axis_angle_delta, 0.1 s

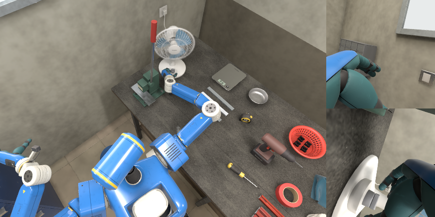R 569 -598 1042, 28 -85 -44, 95 31 -1, 36, tips 15 11 124, 15 82 125, 6 43 74. L 414 350 1365, 89 -13 -44, -30 -89 -34, 96, tips 15 12 123, 21 -106 124, 4 -106 125. Base. Camera -177 -12 2161, 41 -28 -87, -56 -83 0

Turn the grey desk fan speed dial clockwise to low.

right position: -3.5 1.4 1.4; rotation: 0.38 0.88 -0.30 0.1; gripper: 3.7; thumb: 0.0 0.0 0.0; index: 0.0 0.0 0.0; middle: 0.0 0.0 0.0
left position: -0.1 0.1 0.0; rotation: -0.58 -0.82 -0.06 0.1
base: 0.0 0.0 0.0
